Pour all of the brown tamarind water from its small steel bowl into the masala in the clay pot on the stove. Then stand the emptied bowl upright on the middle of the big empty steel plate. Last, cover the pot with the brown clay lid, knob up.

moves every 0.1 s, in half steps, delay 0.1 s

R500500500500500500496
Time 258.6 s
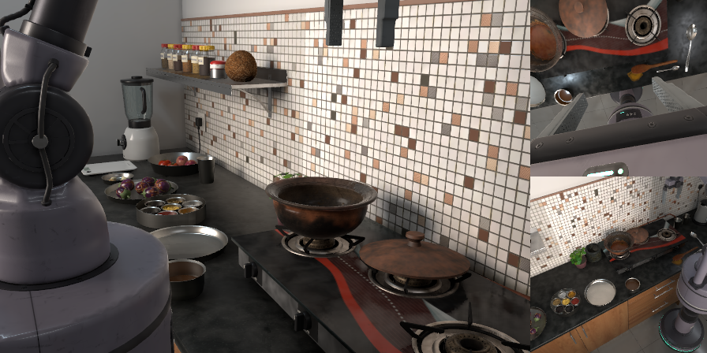C515 R534504450500600500547500412110e463446416

R491514507500498500500
R478534520502496501491
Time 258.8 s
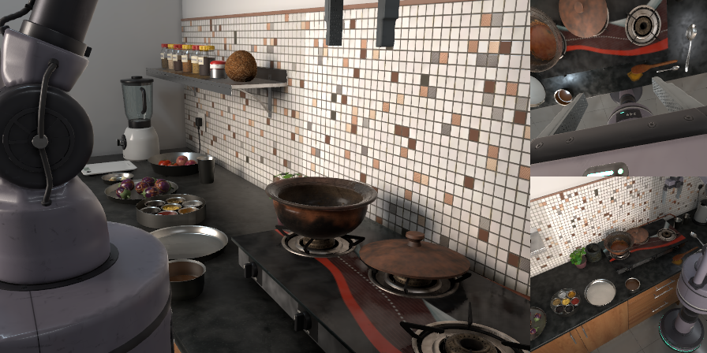C515 R534504450500600500547500412110e463446416

R465552532502494501500
R457564538501492503494
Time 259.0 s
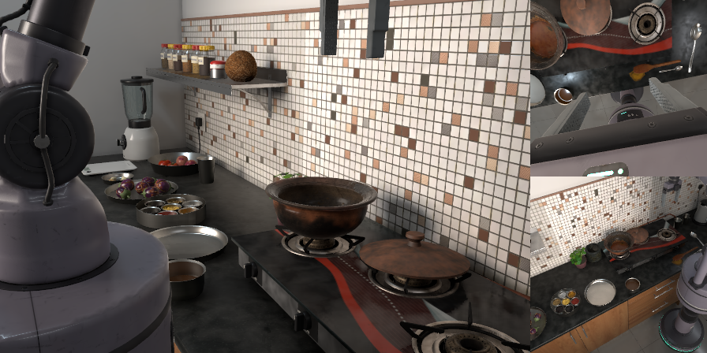C515 R531509453500600500549501413101e462446416

R451572542503492503500
R450576546506492502495
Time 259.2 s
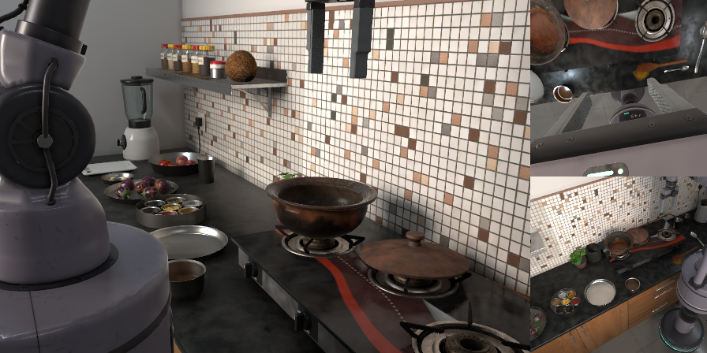C515 R526517458499600500552501414095e460445416

R447578547504492501500
R447578547504492501494
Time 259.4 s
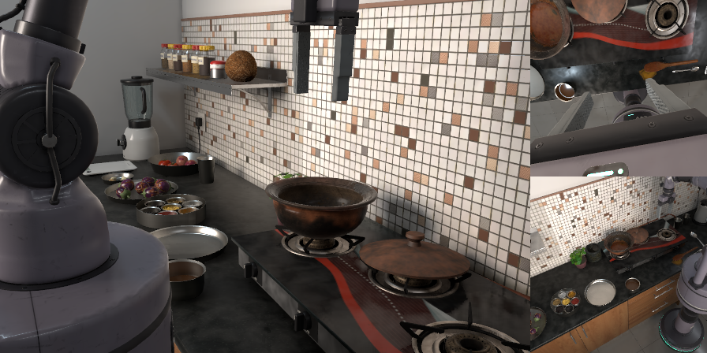C515 R521526463498600502554502416090e458445417

R447580547505490504500
R447580547505490504494
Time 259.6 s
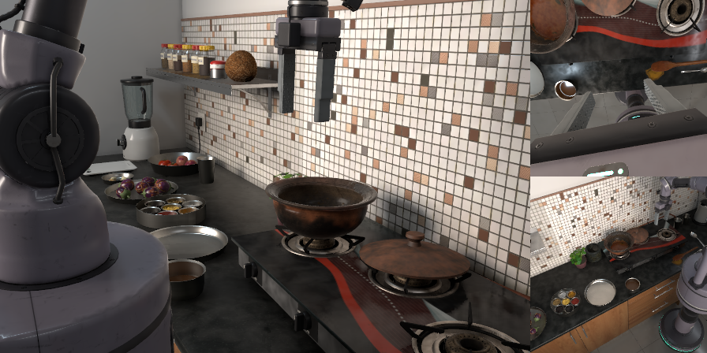C515 R515534468497600502557503418084e457445418

R447580547506490502500
R447580549506490502494
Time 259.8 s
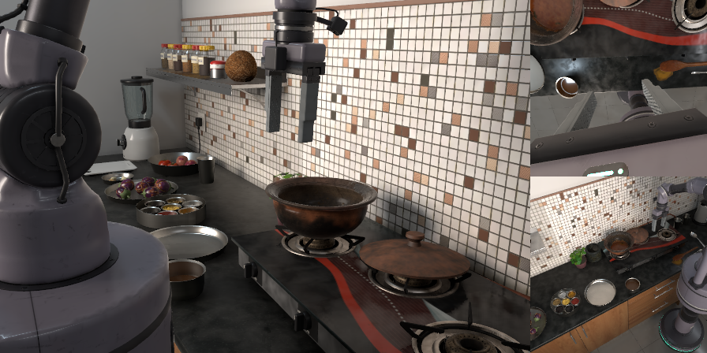C515 R509543473496600503560505420078e457445421

R447578547506492502500
R447578547506492502494
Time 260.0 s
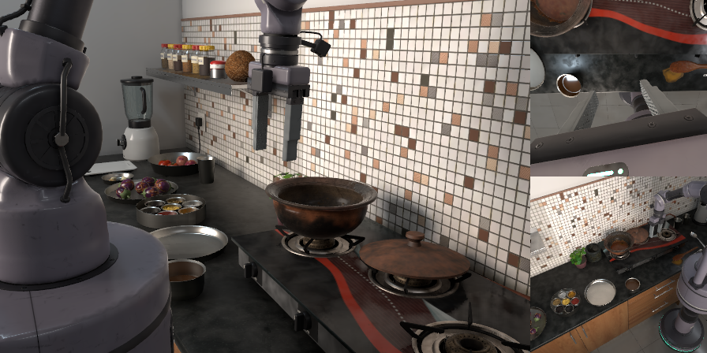C515 R503552478495600504563506422072e458446424

R447580547506490502500
R447580547505490504494
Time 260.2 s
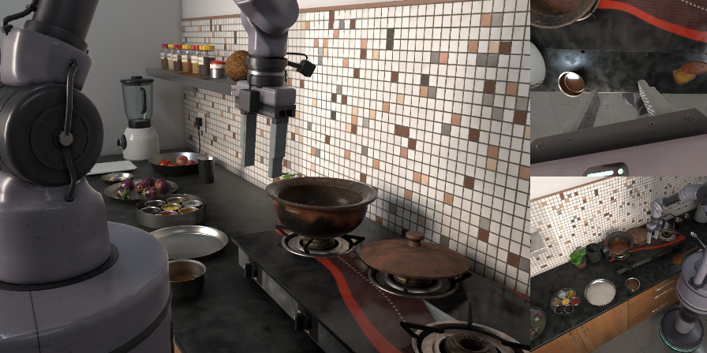C515 R497561483494600505565508424066e458448428

R449580548505492504500
R449580548506492502495
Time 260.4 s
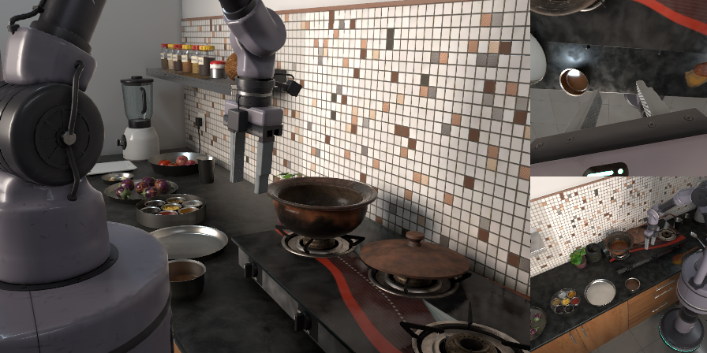C515 R491570489493600505568509427060e460450434

R447580549506490502500
R447580549506490502494
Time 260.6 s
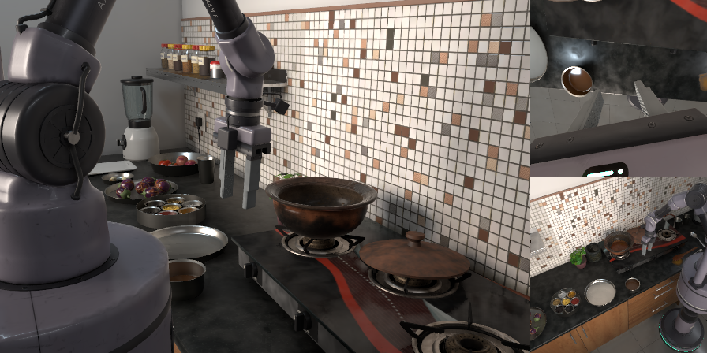C515 R485579494492599506570510429055e461454440

R449580548506492502500
R449580548506492502495
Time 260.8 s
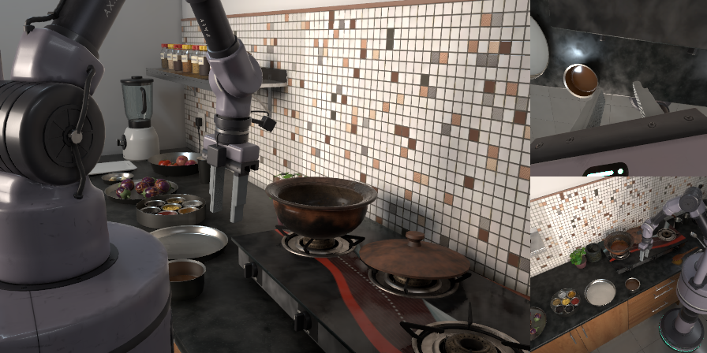C515 R480588499491599507572511432049e461458448

R447578547506490502500
R450574546506490502496
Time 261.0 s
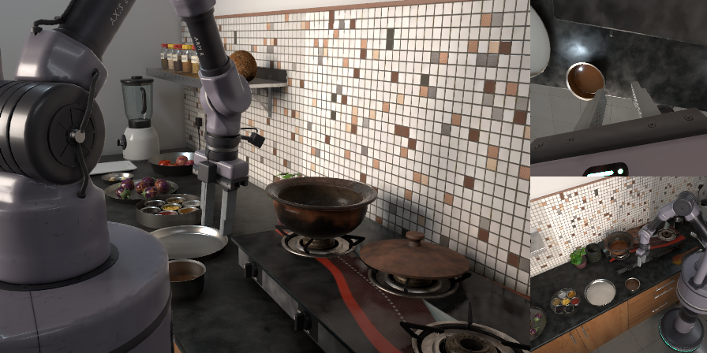C515 R474597504490599507574512434044e461463455

R456566540505492504500
R465556534505494504500
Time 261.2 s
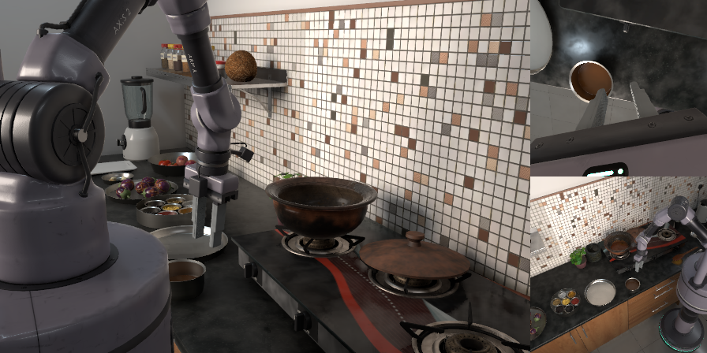C515 R468605509489599508577513437040e460469461

R477536524504496501500
R490514511
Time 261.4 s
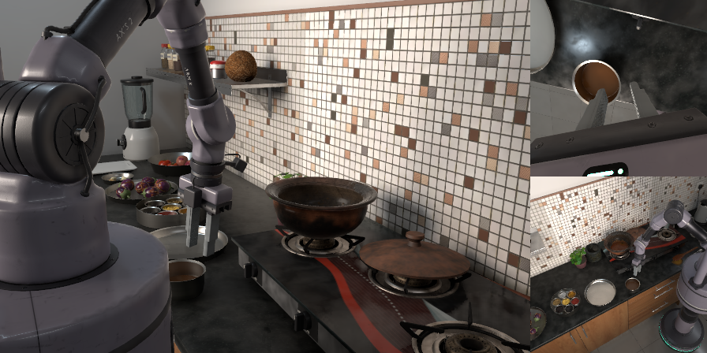C515 R465611512488599508578515439040e459474466

R499502504
hold
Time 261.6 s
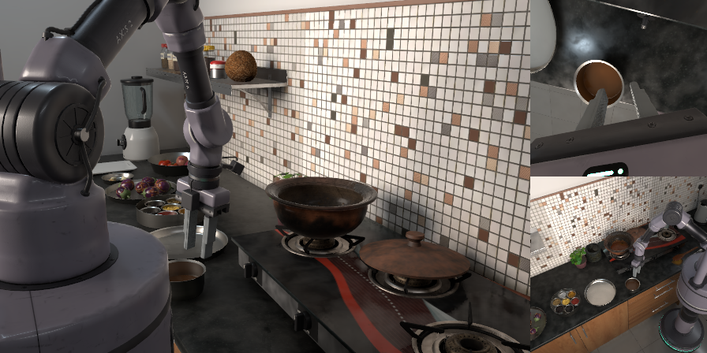C515 R464612512488599509578515439040e459476468

R501500503502500501500
R500514500
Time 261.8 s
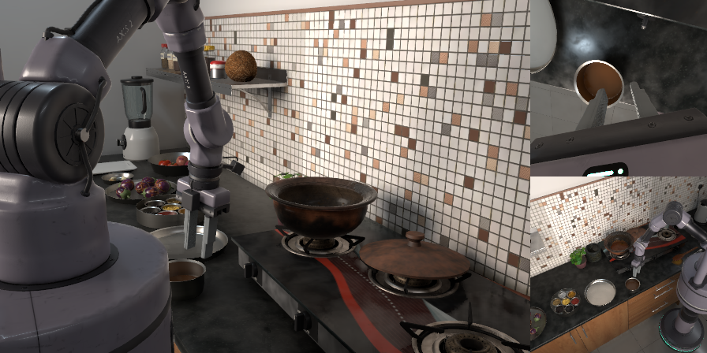C515 R464612513488599509578515439040e459476468

R499536497
R496558499
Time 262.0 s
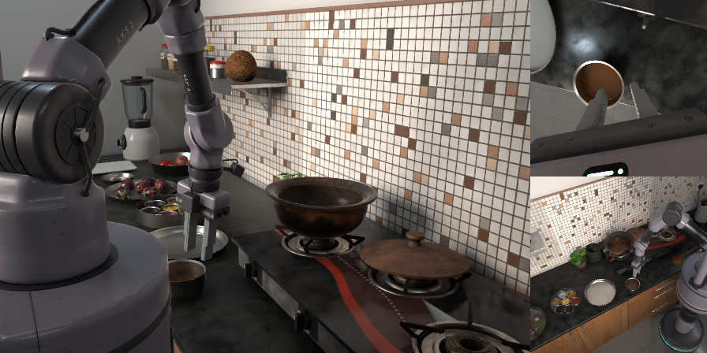C515 R464614512488599509578516439040e459477468

R494574500
R493570502
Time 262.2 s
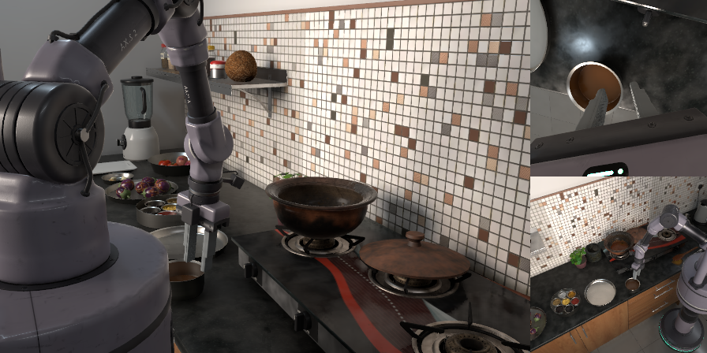C515 R464621512487599509578516439040e460481471

R494554504
R495532502
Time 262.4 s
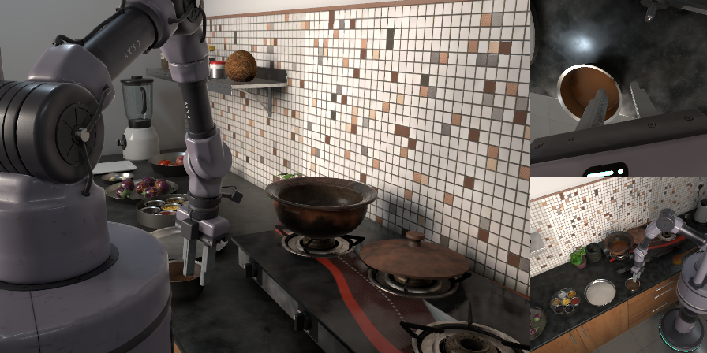C515 R463629513487599509578515439040e461487475

hold
hold
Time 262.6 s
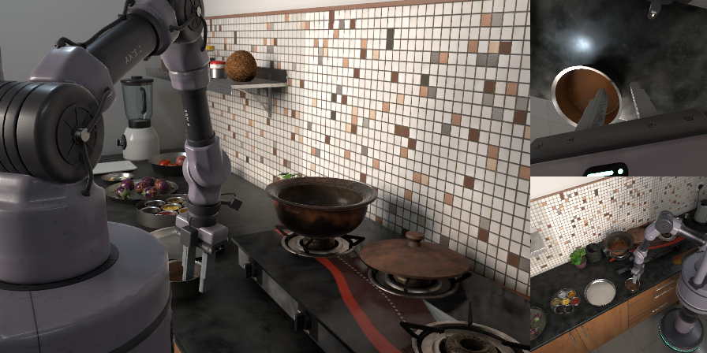C515 R462631513487599509578515439040e461491476

R502500501500500500460
hold
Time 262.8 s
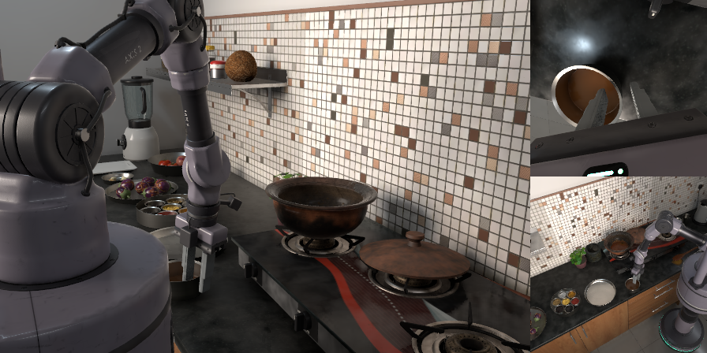C515 R462631513488599509578516439040e461491476

R499500502
hold
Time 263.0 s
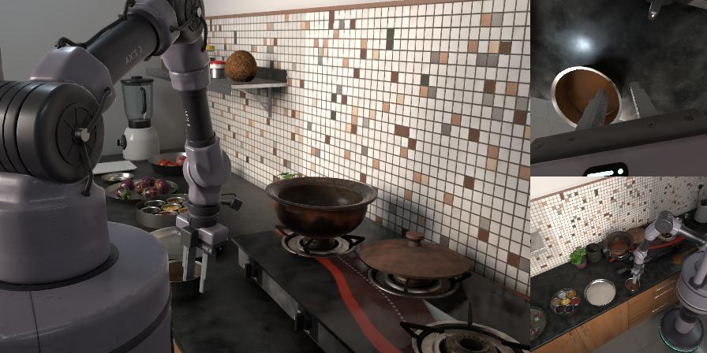C515 R463631513487599509578516439040e461491476

hold
hold
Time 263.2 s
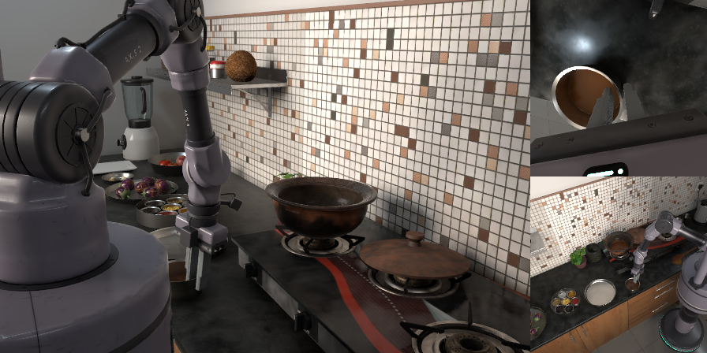C515 R462631513488599509578515439010e461491476

hold
hold
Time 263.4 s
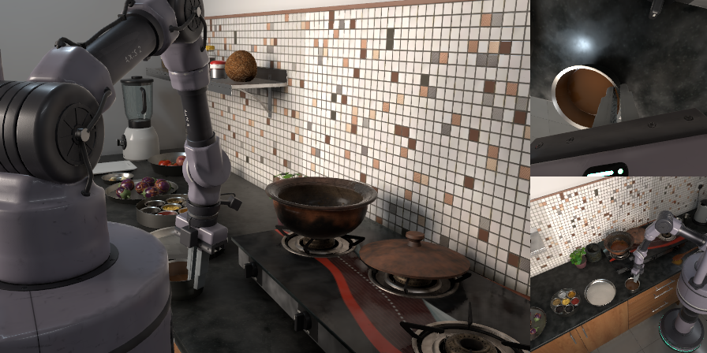C515 R462631513487599509578516440009e461491476

R501476498
R502450501500502500500
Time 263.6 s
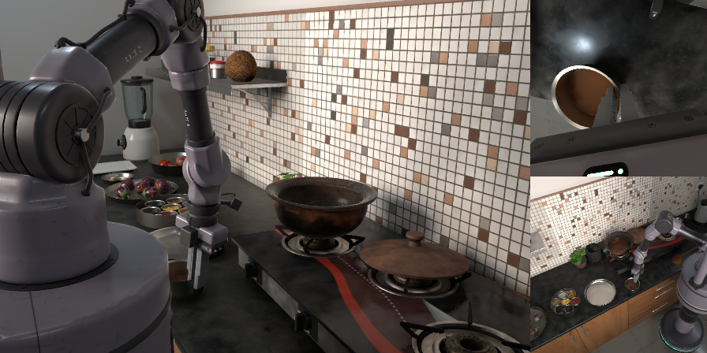C515 R462631513487599509578516439009e461491476

R506426502500508500500
R511408504500516500500
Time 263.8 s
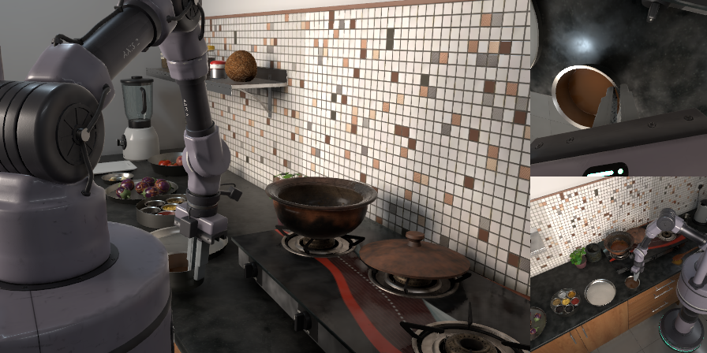C515 R463624513488599510577515438009e460486474

R516400508499524502500
R522402510499532502500
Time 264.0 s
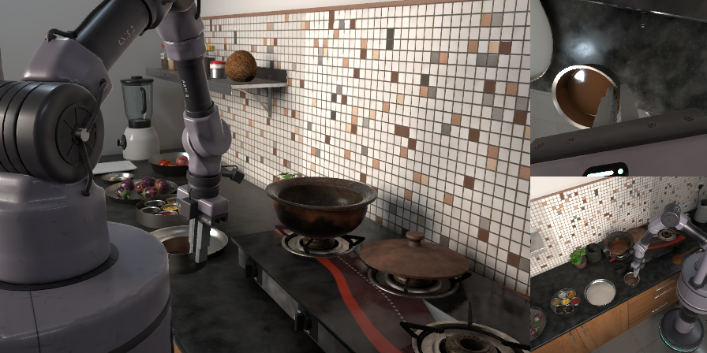C515 R464613514489599511573516433009e459479470

R524408511500536500500
R525414513500536500500
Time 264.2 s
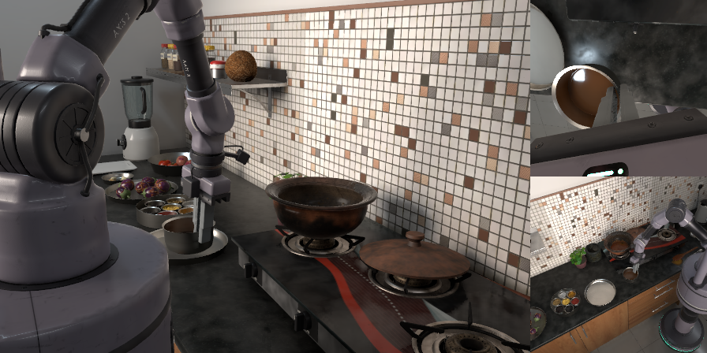C515 R467603515490599512563516424009e458472464

R527418514499538502500
R529422514499538502500
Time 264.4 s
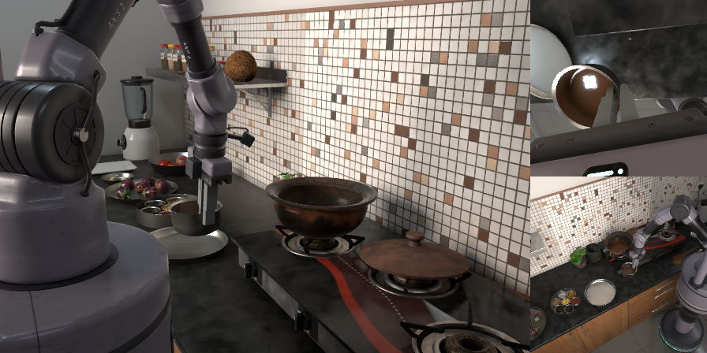C515 R470594516492599514552516416009e457466460

R530430517499536502500
R531440520499536502500
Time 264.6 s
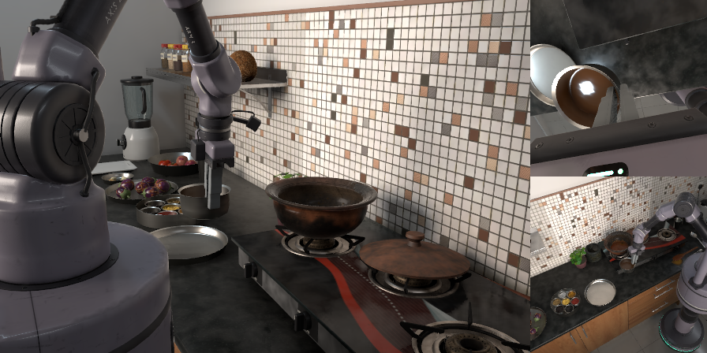C515 R473585518493599514540516410009e457463456

R533448522501538503500
R536454525501538503500
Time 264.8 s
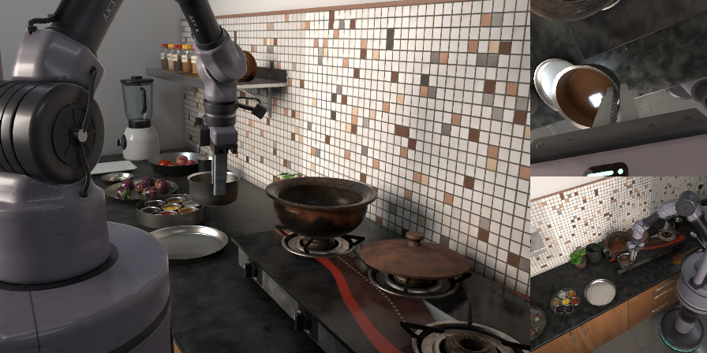C515 R476579520495599515526516405009e457461454

R537462526501536503500
R539470527503536503500
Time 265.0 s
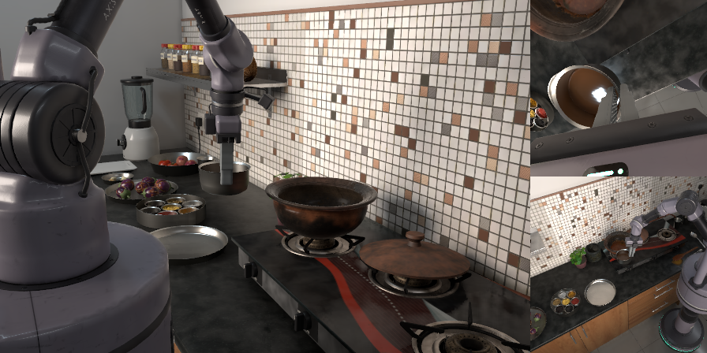C515 R480574522496599515512516402009e457460453

R539476529502536505500
R540482531502536505500
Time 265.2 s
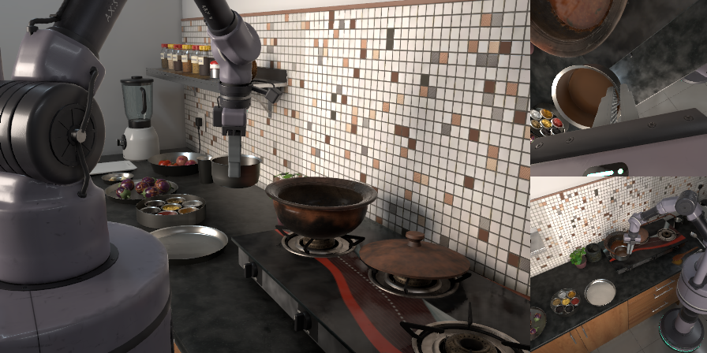C515 R485571525496599516498516401009e459461453

R542488532504536506500
R544490532504536506500
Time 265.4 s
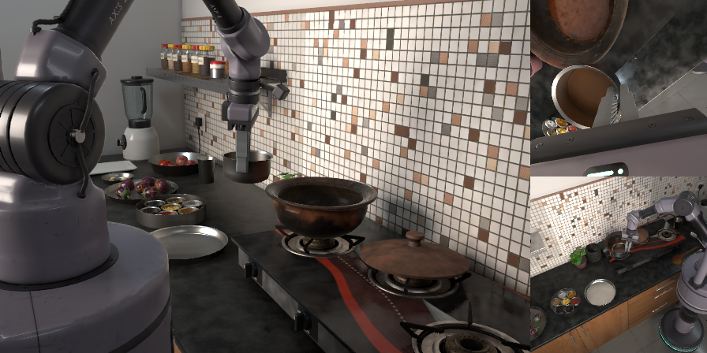C515 R489570529496598517483516403009e461463454

R543494534504536506500
R545498535505534504500
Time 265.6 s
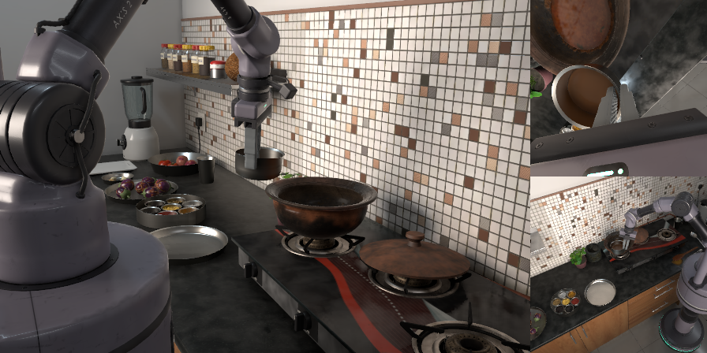C515 R494569532496598518469516406009e463465456

R547502536505534504500
R546502538504536506500
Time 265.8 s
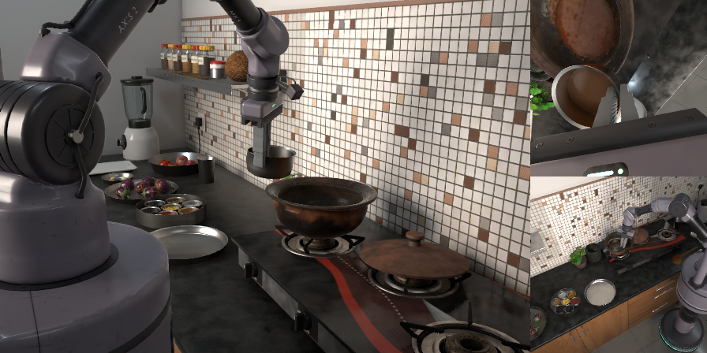C515 R499569536497598520457517411009e466469458

R545502535504536506500
R541502534504532506500
